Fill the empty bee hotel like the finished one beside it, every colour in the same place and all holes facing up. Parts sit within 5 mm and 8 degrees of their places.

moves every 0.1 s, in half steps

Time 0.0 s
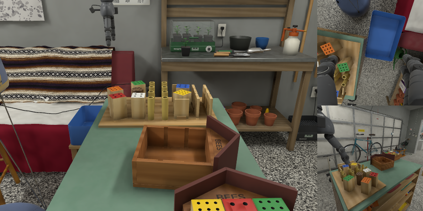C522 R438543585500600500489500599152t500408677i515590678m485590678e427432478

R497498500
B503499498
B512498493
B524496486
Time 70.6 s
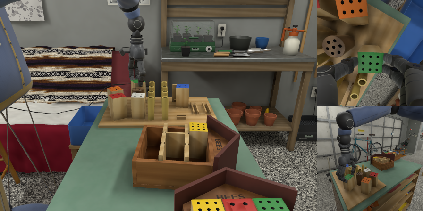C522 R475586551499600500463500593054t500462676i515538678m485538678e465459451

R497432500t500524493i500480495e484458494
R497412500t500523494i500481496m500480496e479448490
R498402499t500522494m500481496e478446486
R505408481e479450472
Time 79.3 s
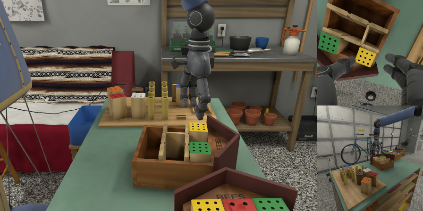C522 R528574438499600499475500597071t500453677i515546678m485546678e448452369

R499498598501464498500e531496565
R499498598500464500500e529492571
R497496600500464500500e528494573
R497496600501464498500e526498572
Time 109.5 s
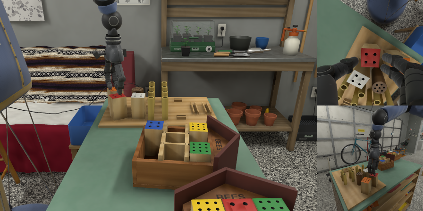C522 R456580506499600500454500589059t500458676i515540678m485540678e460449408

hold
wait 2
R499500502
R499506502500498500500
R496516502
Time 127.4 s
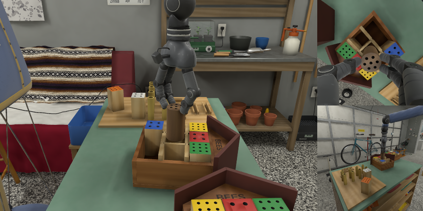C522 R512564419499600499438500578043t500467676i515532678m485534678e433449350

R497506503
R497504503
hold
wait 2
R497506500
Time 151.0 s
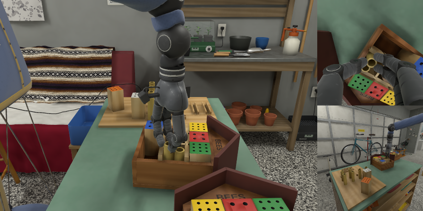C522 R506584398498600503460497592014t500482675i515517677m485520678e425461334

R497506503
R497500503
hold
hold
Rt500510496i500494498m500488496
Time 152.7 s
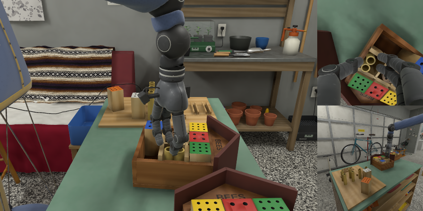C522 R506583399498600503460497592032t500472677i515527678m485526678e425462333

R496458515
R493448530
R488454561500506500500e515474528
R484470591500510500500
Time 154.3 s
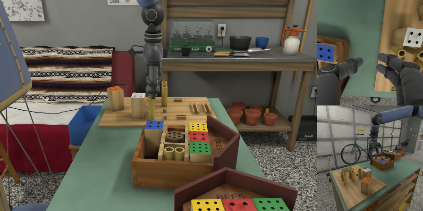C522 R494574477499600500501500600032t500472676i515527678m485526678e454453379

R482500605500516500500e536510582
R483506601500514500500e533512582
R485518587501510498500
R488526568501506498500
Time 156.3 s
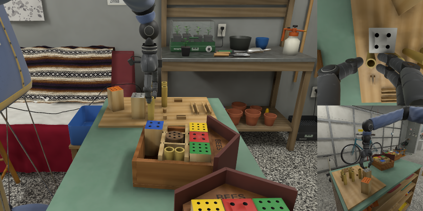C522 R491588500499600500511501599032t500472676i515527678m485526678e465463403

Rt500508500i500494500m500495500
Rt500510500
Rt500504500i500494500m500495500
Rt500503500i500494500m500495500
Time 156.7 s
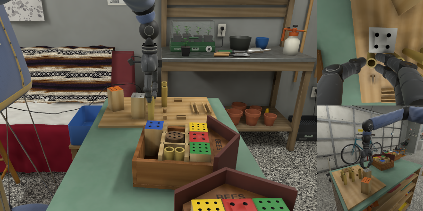C522 R491588500499600500511501599020t500479676i515521678m485522678e465463403

Rt500504499i500496499m500496499
Rt500513495i500492497m500491497
Rt500514495m500490496
Rt500512495
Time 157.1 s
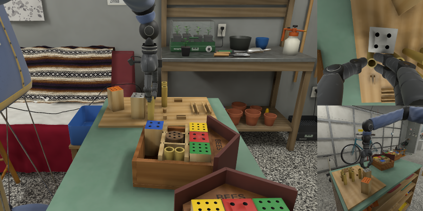C522 R491588500499600500511501599014t500482676i515517677m485521678e465463403

R499492502t500512495i500493497m500488495
R497482503t500513494i500492497m500486495
R497462503t500513495i500493497m500487495
R497440500500502500500
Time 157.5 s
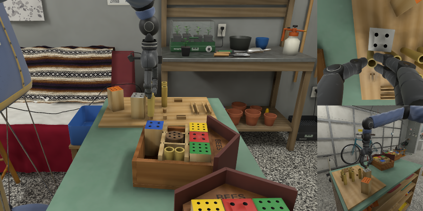C522 R491583500499600500511500599014t500483675i515517677m485521678e464461402

R501420493500504500500e480458486
R504406483500506500500e472448477
R509408461500508500500e460432467
R517424436500512500500t500514494i500492497m500486495e452430455
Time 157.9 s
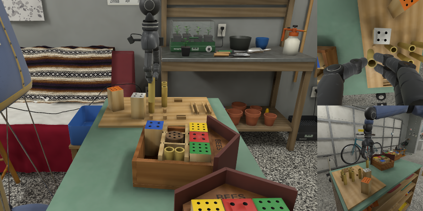C522 R492567496500600500515500599014t500483676i515517677m485521678e458449397

R525446417500512500500t500513495i500493498m500487495e458456438
R530470405502512501500e468488426
R532488399502512501500
R531496398500512500500
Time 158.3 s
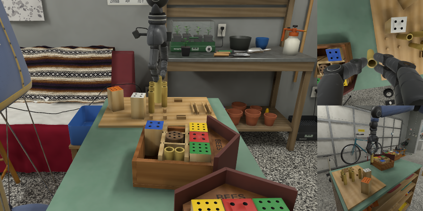C522 R500559473499600502526499597014t500483676i515517677m485521678e449443381

R529496399498512499500t500514494m500486495e473512430
R529496399498512499500e472510434
R528496404500512500500e472510440
R526498410500510500500
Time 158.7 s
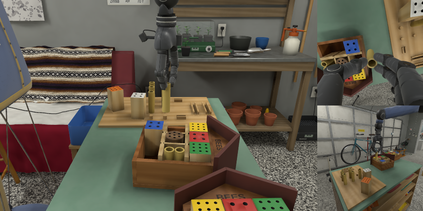C522 R505559453499600502533498594014t500483675i515517677m485521678e442445366

R523502420498508499500t500512495i500494498m500487495
R519506437
R511512459498502499500
R504516483
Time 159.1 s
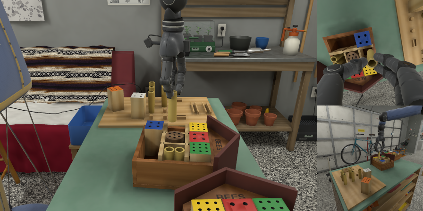C522 R510561438500600502537498593014t500483675i515517677m485521678e439448358

R500512497
R499504502m500486495
hold
hold
hold
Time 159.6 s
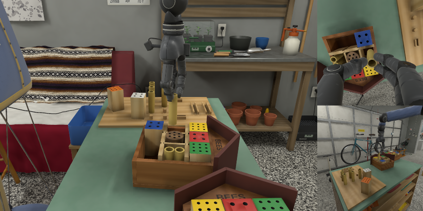C522 R510563438500600502537498593014t500483675i515517677m485521678e439449357

R496504502e503502503
R496510502
R496516502
R496522502
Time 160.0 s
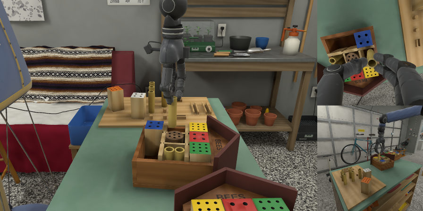C522 R510565438500600502537498593014t500483675i515517677m485521678e439450357

R496524502
R497524503
R497526503
R497530503
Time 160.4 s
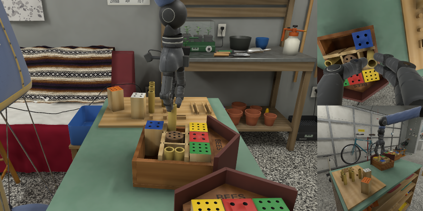C522 R510571438500600502537498593014t500483675i515517677m485521678e441453357

R496534502e508522496
R495540503503500500500e508524496
R495540503
R499534502
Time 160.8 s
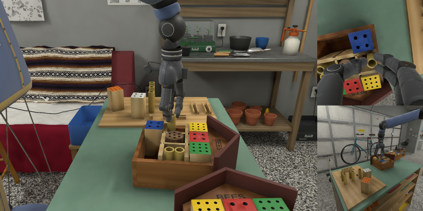C522 R509581438500600503537497593014t500483675i515517677m485521678e443458356

R499526502
R497518503
hold
hold
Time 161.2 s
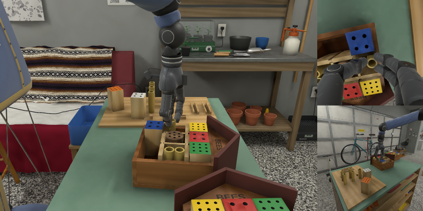C522 R509585438500600503537497593014t500483675i515517677m485521678e444461356

hold
Rt500506498i500497499m500493498
Rt500500499i500499500m500499500
Rt500499500i500502500m500501500
Rt500498500i500503500m500503500
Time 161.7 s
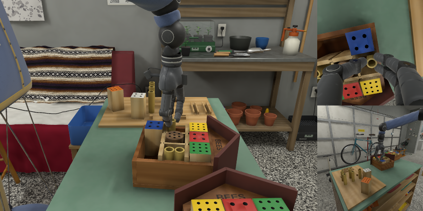C522 R509585438500600503537497593017t500481676i515518677m485522678e444461356

Rt500497500i500504500m500504500
Rt500493500i500507500m500506500
Rt500493500m500504499
Rt500495501m500501500
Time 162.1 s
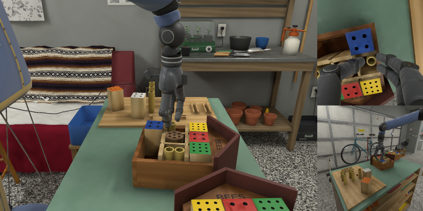C522 R509585438500600503537497593029t500475676i515524677m485528678e444461356

Rm500499500
hold
R499492502t500499500i500501501
R499482502
R495466509
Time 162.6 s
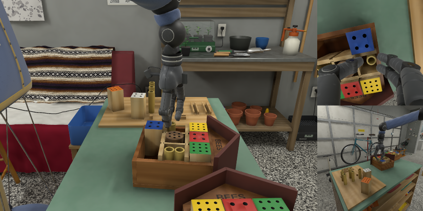C522 R509583438500600503537497593033t500472677i515527678m485527678e444460356

R492450522e498474514
R487450549497498500500
R479464581497494500500
R475482602499490502500e532490561
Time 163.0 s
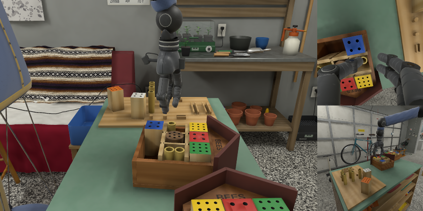C522 R508575445500600502536498593033t500472677i515527678m485527678e445454363

R475494607500490500500e534492568
R474498606500490500500e535494574
R473498607500488500500
R473496607500488500500
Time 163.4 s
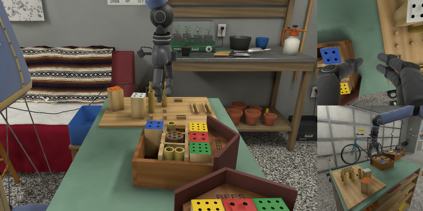C522 R502574471500600501527499596033t500472677i515527678m485527678e453452379

R473496607499488502500e533500582
R473498607499488502500e529498587
R473498607500488500500e526500587
R474500606500490500500e525506586
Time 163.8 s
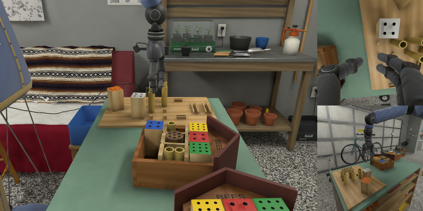C522 R497574491499600500519500598033t500472677i515527678m485527678e459451398

R474500606500490500500e522506589
R476510597500490500500e519510584
R480518580
R485524555501498498500
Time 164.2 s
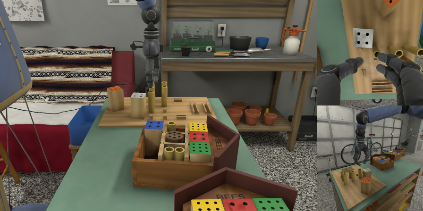C522 R492576514499600499512501599033t500472677i515527678m485527678e463452416

R491524529501498498500
R497516510
hold
hold
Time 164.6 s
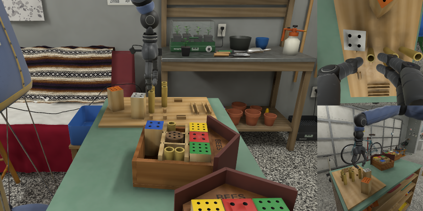C522 R491580518499600500511500599033t500472677i515527678m485527678e465455419

hold
hold
R499506502
R499514502
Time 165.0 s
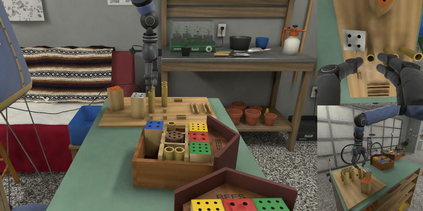C522 R491581518499600500511500599033t500472677i515527678m485527678e465455419

R499524502
R497532503
R497528503
R497518503e505510504
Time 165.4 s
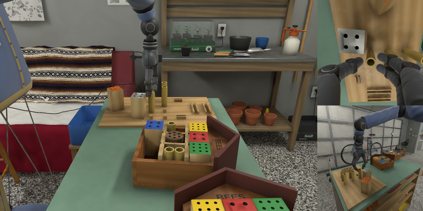C522 R491587518499600500511500599033t500472677i515527678m485527678e466459420

hold
R497500500
hold
hold
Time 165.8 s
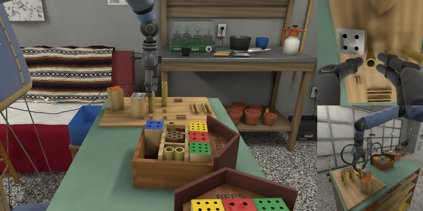C522 R491588518499600500511500599033t500472677i515527678m485527678e466459420

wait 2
Rt500505500i500494500m500495500
hold
Rt500505500i500494500m500495500
Rt500505500i500494500m500495500
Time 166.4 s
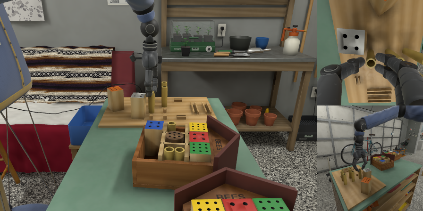C522 R491588518499600500511500599023t500476677i515521678m485522678e466459420

Rt500505500m500495500
Rt500506498i500495498m500496499
Rt500514494i500489495m500488495
Rt500521490i500484493m500483493
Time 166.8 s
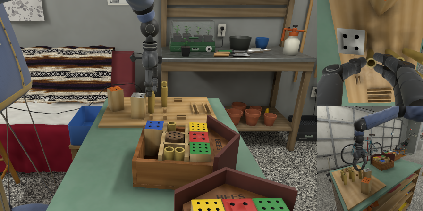C522 R491588518499600500511500599015t500480676i515516677m485520678e466459420

R499492502t500514494i500491496m500487495
R497482503i500492497
R497464503
R497442500
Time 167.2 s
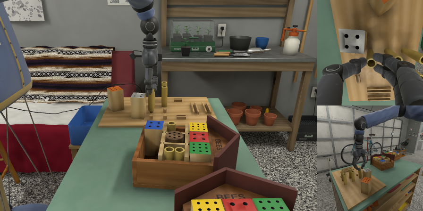C522 R491585518499600500511500599014t500481675i515515677m485520678e466457420

R498420496
R502406488e474446481
R509406468e470444470
R515414448t500514494m500487495e470452452
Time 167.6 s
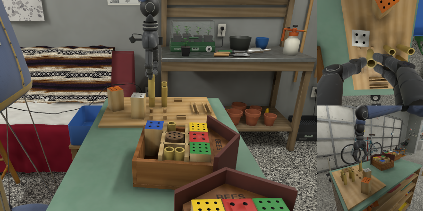C522 R492569516500600500511500599014t500481675i515515677m485520678e460446415

R522434427t500515494i500491497m500486495e473468436
R528458411t500517492i500489496m500484493e476484425
R530480405t500515494i500491497m500486495e479496422
R531492404500500500500t500514494i500492497m500487495e480502424
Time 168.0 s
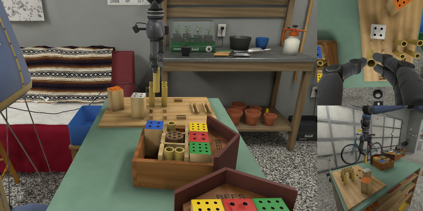C522 R498557496500600501511499599013t500481675i515515677m485519678e454441399

R530496402e479504425
R531496401500500500500e479506428
R531498401e477506431
R531498401e476506435
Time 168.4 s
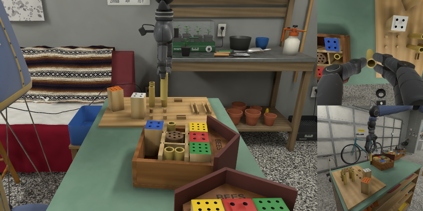C522 R505557474499600502511498599014t500481675i515515677m485520678e449441382

R529498399e476510438
R529496399500500500500e476510441
R530498405e478510445
R528498411e480510455
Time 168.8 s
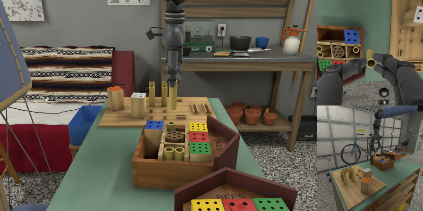C522 R511557454499600502511498599014t500481675i515515677m485520678e443443369

R522502424t500515494i500491497m500485494e484512463
R517504439t500514494i500492497m500486494e489512473
R512508461
R506516484
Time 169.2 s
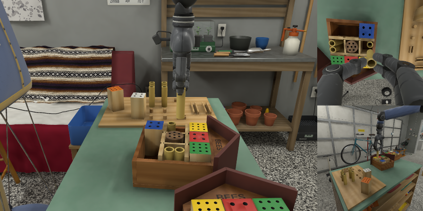C522 R517558437499600502511498599014t500481675i515515677m485520677e440445362

R500516497
Rt500515494m500485494
hold
hold
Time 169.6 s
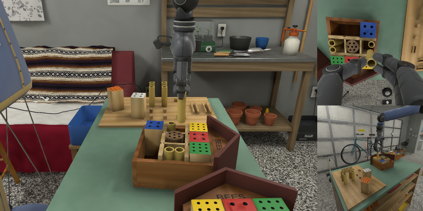C522 R517561437499600502511498599014t500481675i515515677m485520677e440446362

R496504505
R495512506
R496518505
R497520503
